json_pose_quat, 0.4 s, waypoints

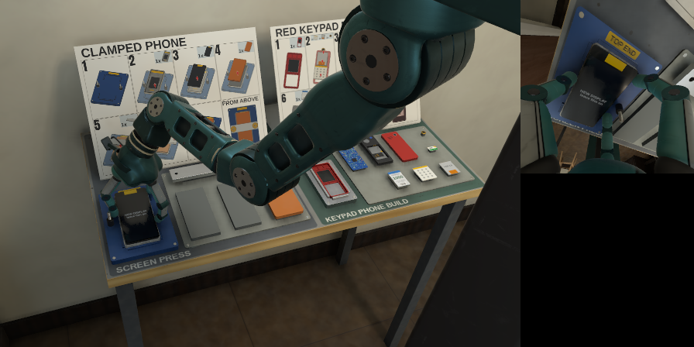R 544 62 19, 0 0 -100, -37 -93 0, 89, tips 0 -59 153, 44 26 152, -42 24 152. Base. Camera -151 439 818, 51 -54 -67, -68 -73 7
{"arm": {"position": [0.544, 0.062, 0.019], "rotation": [0.002, 0.982, -0.190, 0.000], "gripper": 0.089, "thumb": [0.000, -0.059, 0.153], "index": [0.044, 0.026, 0.152], "middle": [-0.042, 0.024, 0.152]}, "base": [0.000, 0.000, 0.000]}

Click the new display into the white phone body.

{"arm": {"position": [0.544, 0.062, 0.020], "gripper": 0.108, "thumb": [0.000, -0.064, 0.153], "index": [0.054, 0.031, 0.152], "middle": [-0.053, 0.031, 0.152]}}
